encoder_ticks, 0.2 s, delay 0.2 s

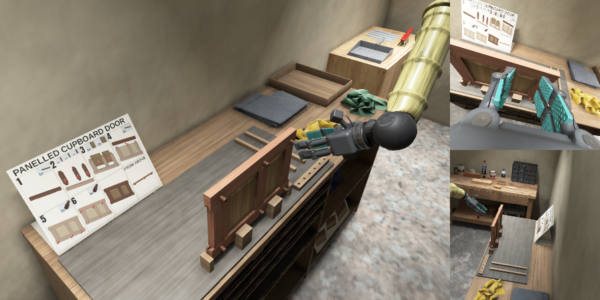R joints 134 15 56 116 -111 -78 119, 750 19 361, 77 -27 -57, -32 -95 0, 50. Torso joints 680. Base. Camera 680 794 918, 30 -73 -61, -93 -38 0
3568,2217,2690,3365,782,1163,3407,50,680,0,0,2048

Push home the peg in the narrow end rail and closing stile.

done
